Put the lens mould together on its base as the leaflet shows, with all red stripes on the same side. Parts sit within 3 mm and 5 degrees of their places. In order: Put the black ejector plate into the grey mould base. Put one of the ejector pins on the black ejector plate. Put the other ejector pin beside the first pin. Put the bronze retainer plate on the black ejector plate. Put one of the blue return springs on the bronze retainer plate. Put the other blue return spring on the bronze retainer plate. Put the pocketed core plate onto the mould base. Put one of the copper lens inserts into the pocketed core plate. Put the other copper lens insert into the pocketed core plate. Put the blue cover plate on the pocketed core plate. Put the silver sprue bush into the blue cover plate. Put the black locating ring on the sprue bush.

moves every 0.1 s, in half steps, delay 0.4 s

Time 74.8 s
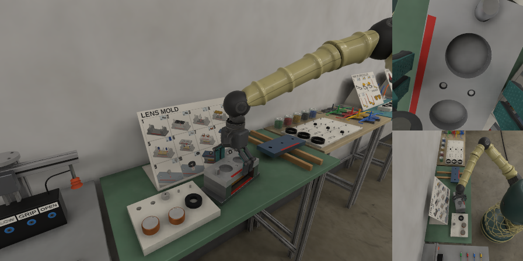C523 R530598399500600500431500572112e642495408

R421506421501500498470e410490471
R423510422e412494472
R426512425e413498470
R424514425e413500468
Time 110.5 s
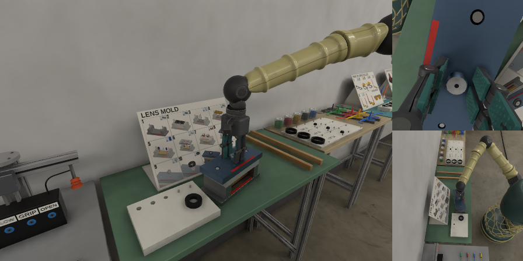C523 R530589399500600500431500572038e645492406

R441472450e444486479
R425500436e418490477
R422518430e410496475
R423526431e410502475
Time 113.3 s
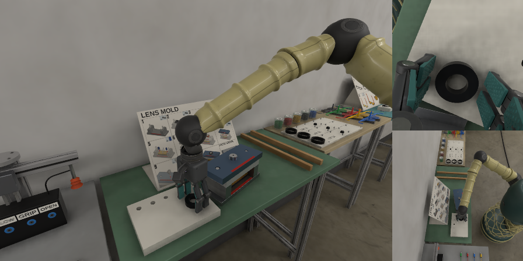C523 R495611368500600500431500572070e599498395

hold
hold
hold
R501484498
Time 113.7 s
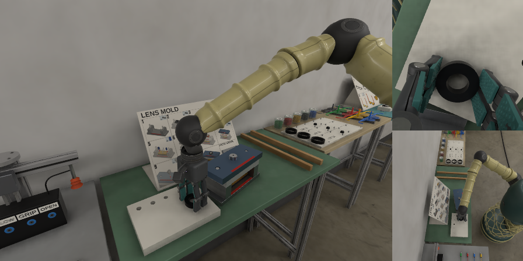C523 R495611368500600500431500572053e599498395

R500464500
R504434502
R510412507e538470497
R521402516e551470503
R534406528e559468504
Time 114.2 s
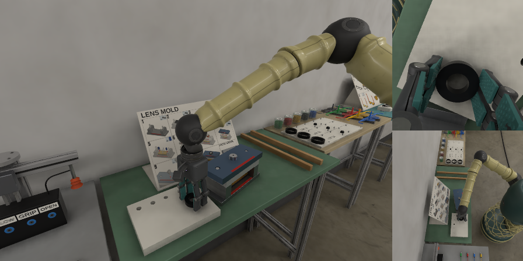C523 R495607368500600500431500572053e600496394

R549422542e571474512
R563442554e581482519
R574466566e587494526
R578486570e587502530
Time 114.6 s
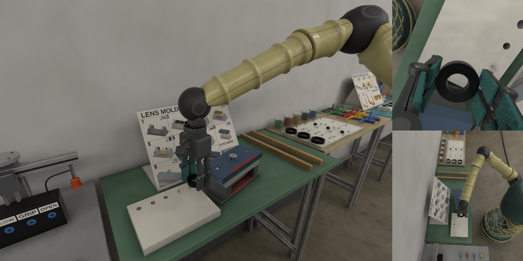C523 R498590371500600500431500572053e608491394

R578500565e582508528
R573506563e576510525
R562512554e561512521
R548514541e547512517
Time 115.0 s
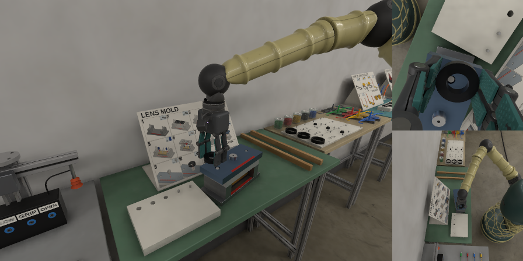C523 R515579385500600500431500572053e630488400

R529518524
R514516513
R505508504
hold
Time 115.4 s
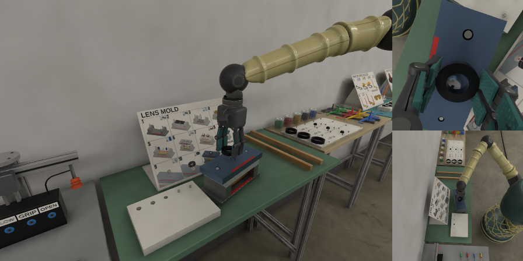C523 R529581397500600500431500572053e645490404

hold
R501502498
R498506499
R498508499
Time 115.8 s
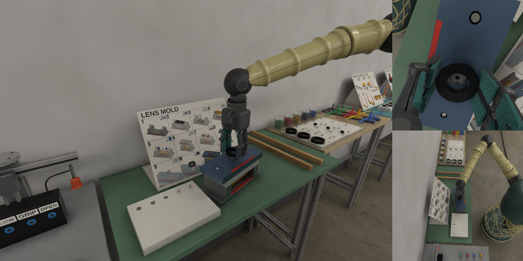C523 R531584399500600500431500572053e646491405

R500508500
R501508498
R501510498
R500510500
R500508500
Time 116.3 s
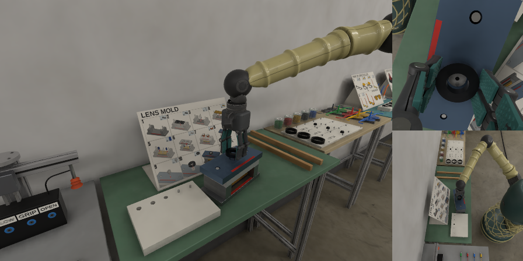C523 R530585399500600500431500572053e646491406

R500508500
R498508499
R498506499
hold
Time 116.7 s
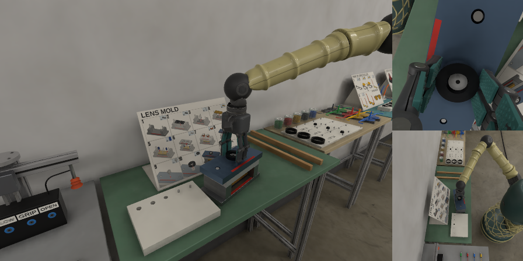C523 R531588399500600500431500572053e645492406

hold
R500502500500500500516
hold
hold
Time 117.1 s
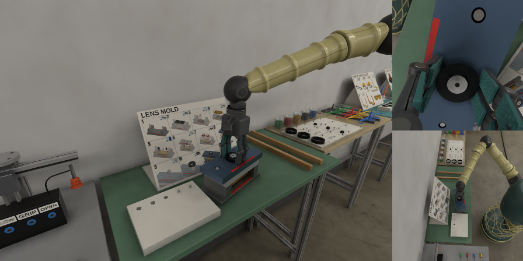C523 R531589399500600500431500572053e645492406

hold
R501492498
R501478498
R499458497e511490494
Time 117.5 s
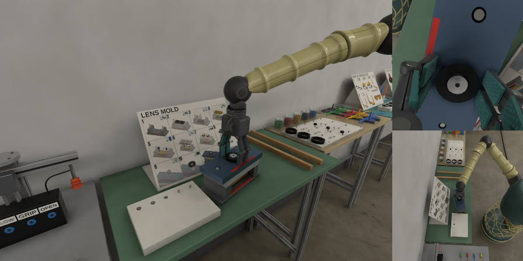C523 R531590399500600500431500572069e644493406

R502438496e516484489
R507424490e523476484
R517416477e529470478
R524422465e535470476
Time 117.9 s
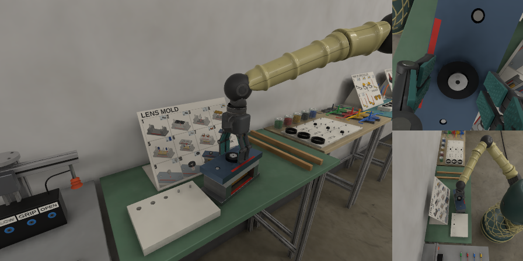C523 R531585399500600500431500572069e646491405

R532434457
R533450456
R528462462
R519474471
